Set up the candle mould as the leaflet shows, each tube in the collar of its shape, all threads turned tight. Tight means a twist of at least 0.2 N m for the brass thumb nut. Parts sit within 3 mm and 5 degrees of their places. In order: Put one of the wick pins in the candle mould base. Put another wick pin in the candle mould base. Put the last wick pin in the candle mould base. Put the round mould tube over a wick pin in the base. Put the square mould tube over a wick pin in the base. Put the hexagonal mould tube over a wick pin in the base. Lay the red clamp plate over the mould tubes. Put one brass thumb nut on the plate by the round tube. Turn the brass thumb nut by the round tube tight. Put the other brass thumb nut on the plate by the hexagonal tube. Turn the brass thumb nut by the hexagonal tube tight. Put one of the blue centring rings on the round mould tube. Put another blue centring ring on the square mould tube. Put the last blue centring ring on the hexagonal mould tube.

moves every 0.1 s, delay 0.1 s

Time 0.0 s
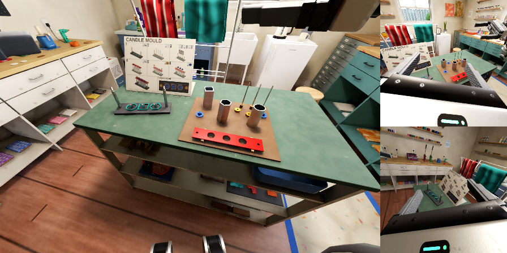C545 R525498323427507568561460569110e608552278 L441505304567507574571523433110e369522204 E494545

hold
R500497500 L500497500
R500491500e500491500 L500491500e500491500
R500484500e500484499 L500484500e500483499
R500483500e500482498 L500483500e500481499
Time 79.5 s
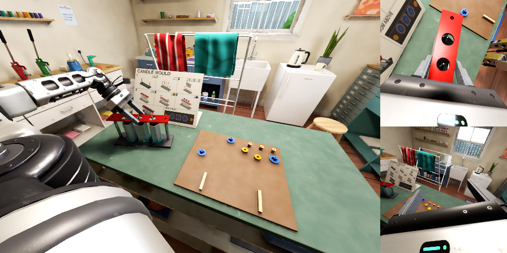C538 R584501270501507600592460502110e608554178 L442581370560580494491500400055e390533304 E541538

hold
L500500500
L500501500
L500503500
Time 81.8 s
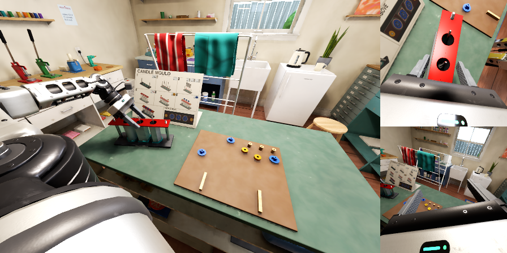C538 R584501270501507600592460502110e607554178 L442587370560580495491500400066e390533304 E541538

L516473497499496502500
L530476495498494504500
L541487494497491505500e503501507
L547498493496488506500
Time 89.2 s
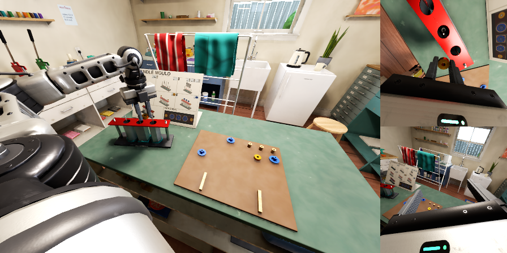C538 R584501270501507600592460502110e607554178 L449573362500600499579500561026e397532315 E541538

L450496515500485501500
L450497515500485501500
L453497514500485500500
L457497512500486500500
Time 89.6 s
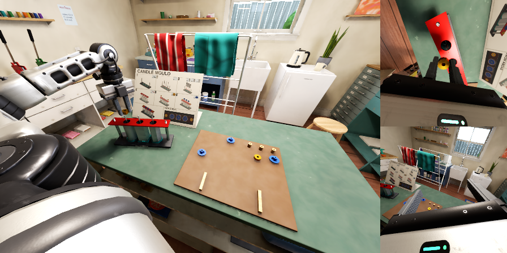C538 R584501270501507600592460502110e607554177 L426572369501600500562500578026e392533308 E541538

L463498510500489501500
L471500509501491501500
L482504506501493501500
L491508503500495500500
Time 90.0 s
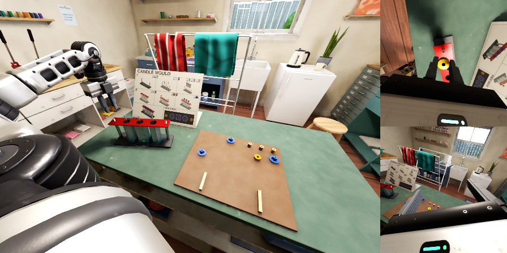C538 R584501270501507600592460502110e607554177 L412571373501600500548500588026e391533306 E541538

L496506501e499503500
L499502500e499503500
Le499501500
hold
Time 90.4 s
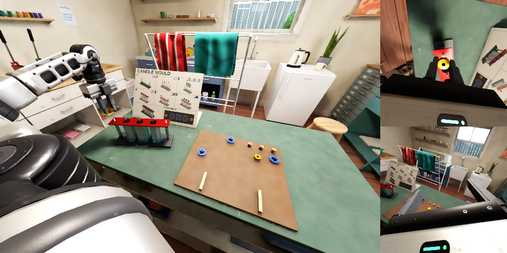C538 R584501270501507600592460502110e608554178 L410573374501600500546500589026e391533305 E541538

hold
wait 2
L501509500
L501517500
L500516499
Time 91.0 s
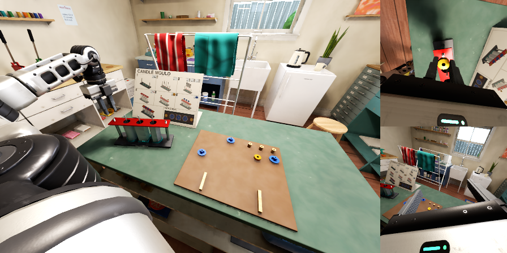C538 R584501270501507600592460502110e607554178 L410575374501600500546500589026e391533305 E541538

L500512499
L500509500
L500507500
L500507500
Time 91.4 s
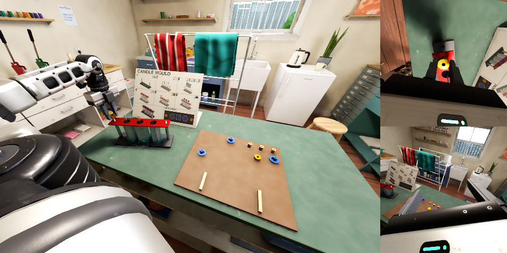C538 R584501270501507600592460502110e607554178 L410581373501600500546500589026e390533304 E541538

L500506500
L500503500
L500501500
hold
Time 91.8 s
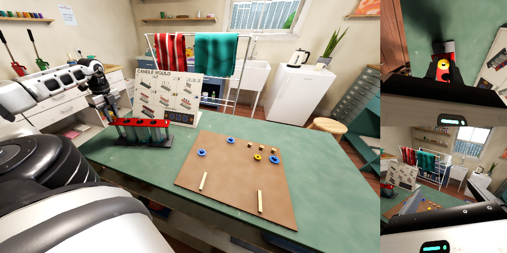C538 R584501270501507600592460502110e607554177 L410584373501600500546500589026e390533304 E541538

hold
L500500501501522500500
L500500501501544500500e499502500
L500500501500551500500
L500500501501551500500
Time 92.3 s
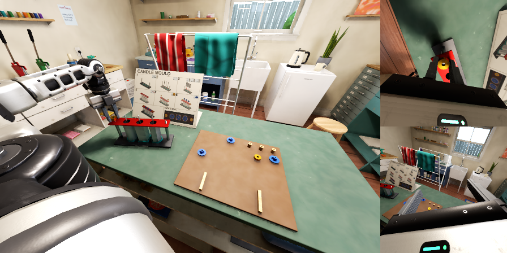C538 R584501270501507600591460502110e607554178 L410583373501600500572500569026e390533304 E541538

L500500501501551500500
Re499500500 L500500501501551500500e500502500
L500500501501551500500
L501500501500551500500
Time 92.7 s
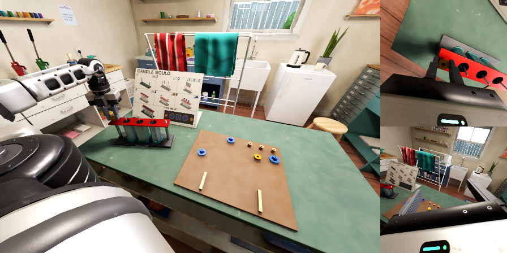C538 R584501270501507600592460502110e607554178 L410584374500600500600500498026e390533304 E541538

L501500500500551500500
L501500500501552500500e499501499
L500500500500552500500
L500500500500551500500
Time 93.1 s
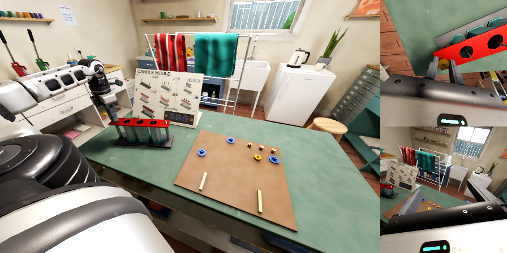C538 R584501270501507600591460502110e607554178 L411584373500600500570500428026e390533304 E541538

L501500500501551500500e499501499
L501500500500551500500
L500500500500552500500
L500500500500552499500e499501500
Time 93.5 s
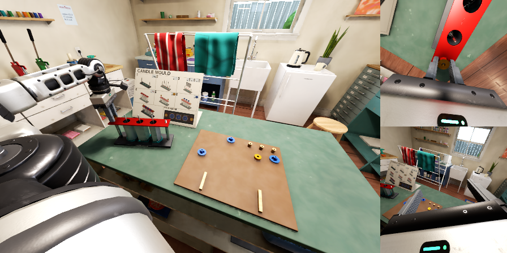C538 R584500270501507600591460502110e608554178 L411583373500600500499500400026e390533304 E541538

L500500500500551500500
L500500500500551500500
L500500500500551500500
L500500500500551500500e499502500
